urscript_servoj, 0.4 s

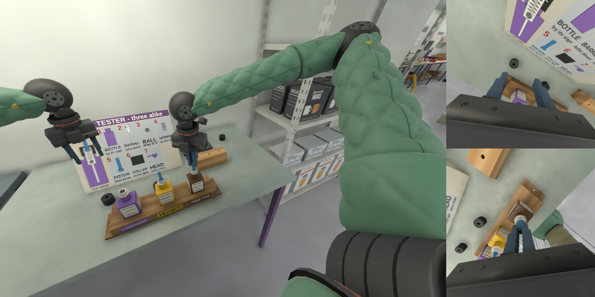R joints 124 43 -118 130 -73 72 119, 567 -123 180, 0 0 -100, -64 -77 0, 8. L joints 105 49 -97 111 -79 91 82, 720 204 212, 0 0 -100, 34 -94 0, 54. Torso joints 624. Base. Camera 142 -38 540, 73 -36 -58, -44 -90 0
servoj([2.1657, 0.7486, -2.0566, 2.2715, -1.2759, 1.2606, 2.0694]) # right
rq_move(236) # right
servoj([1.8392, 0.8533, -1.6864, 1.9406, -1.3809, 1.5874, 1.4299]) # left
rq_move(130) # left
set_torso([0.624])
set_base([0.000, 0.000, 0.0000])

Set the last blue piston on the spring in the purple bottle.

servoj([2.1665, 0.7496, -2.0533, 2.2711, -1.2737, 1.2604, 2.0688]) # right
rq_move(208) # right
